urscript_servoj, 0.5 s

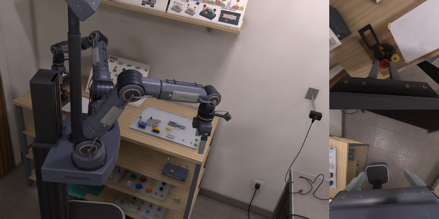R joints -16 31 -7 71 -16 82 13, 527 -188 360, 0 0 -100, 0 -100 0, 110. L joints 110 42 -41 72 46 66 -121, -280 604 149, 0 1 -100, 58 -81 -1, 26. Torso joints 585. Base. Camera 272 -1218 1136, 7 85 -52, 99 -1 13
servoj([-0.2799, 0.5332, -0.1258, 1.2446, -0.2841, 1.4337, 0.2192]) # right
rq_move(0) # right
servoj([1.9242, 0.7340, -0.7114, 1.2557, 0.8065, 1.1529, -2.1133]) # left
rq_move(194) # left
set_torso([0.585])
set_base([0.000, 0.000, 0.0000])

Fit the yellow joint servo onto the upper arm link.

servoj([1.9187, 0.7146, -0.7204, 1.2534, 0.7929, 1.1724, -2.0933]) # left
rq_move(178) # left
set_base([0.000, 0.000, -0.0004])
